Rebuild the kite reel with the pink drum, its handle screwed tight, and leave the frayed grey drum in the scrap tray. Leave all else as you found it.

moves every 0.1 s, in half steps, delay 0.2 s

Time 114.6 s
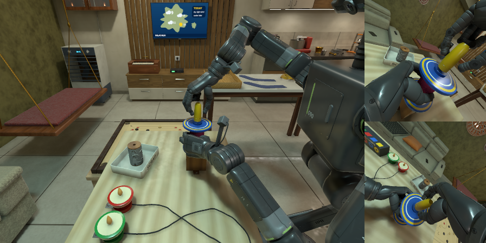C528 R514570405500600501402500479032t515523625i523570625m506571626r490541565l478539558e570508480 L513597404515537591599500483049t516486624i524422626m506422625r489457556l478458551e572614298

R500498500498432499500t501509498i499497499m500497498r500500499l500500499
Rt501515495i498493497m500494496r500500497l500500497
R501500498500512500500t502519494i499490497m499491496
R501500498502554501500t501517494r500500497l501500497
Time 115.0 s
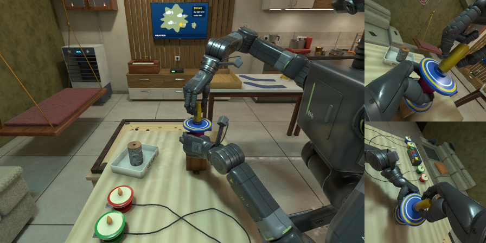C528 R513570406500600500428500431022t515529624i524566625m506566625r490540565l479539559e572518489 L513597404515537591599500483049t516486624i524422626m506423625r489457556l478458551e572614298

R501500498502584501500t501518494i499491498m499491497r500500497
R501500498500600500500l501501498
R500500500500608500500r500500497l500500498
R500500500500614500500l500500498
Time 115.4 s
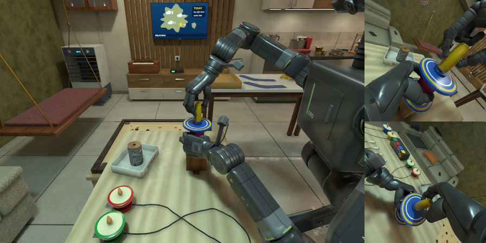C528 R514570405500600500404500471019t514530624i524565625m505564624r490540561l479540555e571511483 L513597404515537591599500483049t516486624i524422626m506422625r489457556l478458551e572614298

R500500500500622500500r500501497l500500498
R500500500500624500500
R499500502502624501500e463478387
R499500502503624499500m501493498r499501498l500501499
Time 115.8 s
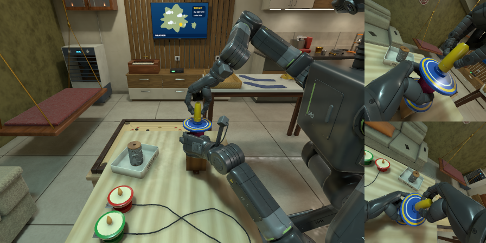C528 R514570405500600499408500538019t514530624i524565625m505564624r490541558l479540553e566504471 L513597404515537592599500483049t516486624i524422626m506422625r489457556l478458551e572614298

R499500502501624498500
R501500503501624498500
R501500503500624500500t503516495i498493498m500494498r500501499l500501499e472526426
R501500503498622499500t501507498i499497499m500497499l500501500
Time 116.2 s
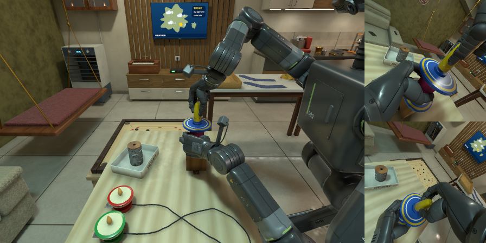C528 R513570405499600500477500597019t514530624i524564625m506564625r490542556l478541552e558503446 L513597404516537592599500483049t516486624i524422626m506422626r489457556l478458551e572614298

R501500503498622499500t501500500i500501500m499500500r500500501l500500501
R501500503498586499500t500499500m500501500r500499501l500499501
R501500503498542499500t501499500i500502500m500502500
R504500502498510499500t501499500i500503500m500503500
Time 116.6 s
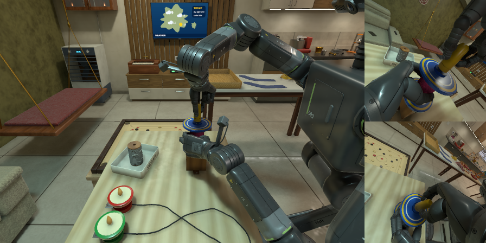C528 R513570405499600501550500587023t513527624i524565625m506565625r490542557l478541552e553509437 L513597404516537592599500483049t516486624i524422626m506422626r489457556l478458551e572614298

Rt501497500i500505500m500504500
Rt501497500i500503500
hold
R502498501500482500500m500501500r500500502l501500502
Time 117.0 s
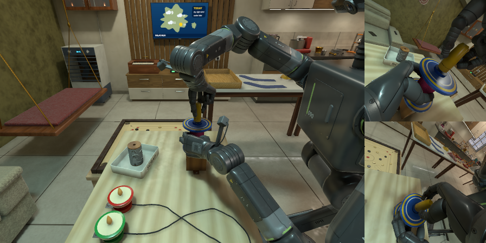C528 R513570405500600500553500585029t514525624i524569625m506568625r490541557l478541552e553510437 L513597404516537592599500483049t516486624i524422626m506422626r489457556l478458551e572614298

R502498501500440500500i500501500m500501500e513476510
R502498501500400500500t501499500r500499506l501499505e526456525
R503498503500382500500m500501500r500499504l500499503
R503496503500378500500l500500503
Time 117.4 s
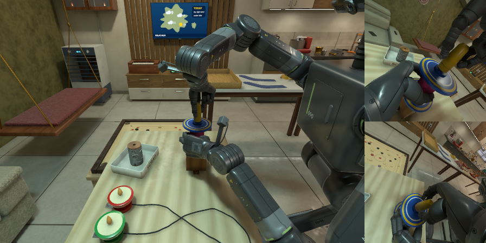C528 R513570405500600500531500595031t514523624i524570625m506570625r490541559l478541554e554508438 L513597404516537592599500483049t516486624i524422626m506422625r489457556l478458551e572614298

R504498502500380500500r500500502l500500502
R502496501500378500500r500500502e533482587
R502498501500376500500r500500502
R502498501500378500500r500500502l500500501
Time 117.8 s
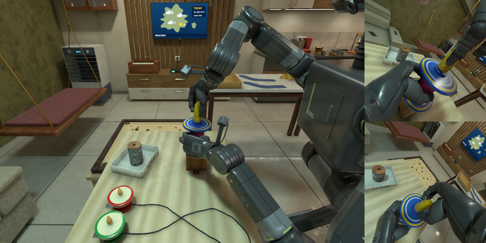C528 R513570405500600500442500581033t515523624i524570625m506571625r490540564l478540558e561501453 L513597404516537592599500483049t516486624i524422626m506422626r489457556l478458551e572614298

R504498502500378500500
R504498502500382500500e538538609
R501498503500384500500l501499501
R502500501498390499500t500503500i500498500m500497500
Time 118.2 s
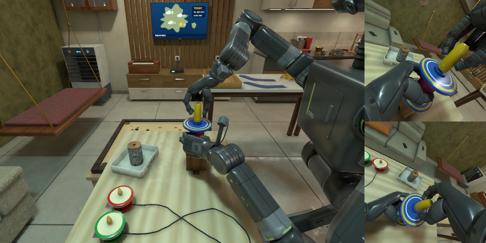C528 R513570405500600500401500512033t515523624i524570625m506571625r490540566l478540559e568505474 L513597404515537591599500483049t516486624i524422626m506422625r489457556l478458551e572614298

R499498502498396499500t500508500i500492500m500492500
R499498502498406499500t500511500i500489500m500489500e510554546
R498498499498426499500t500504499i499499500m500498499l500500499
R500500500500458500500t501507498i499498499m500499498r500500497l500500498
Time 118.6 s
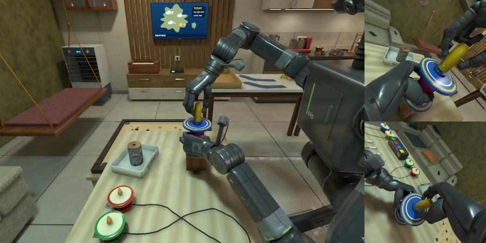C528 R513570406500600500417500444021t515528624i524565626m506565626r490540566l479539560e572516488 L513597404515537591599500483049t515486624i524422626m506422625r489457556l478458551e572614298

R502500501500502500500t501514495i498496498m500497497l501500497
R502500501500548500500r500500497
R501500498500578500500t500513496i499492498m500494498r500500497l501501497
R501500498500596500500r500500497
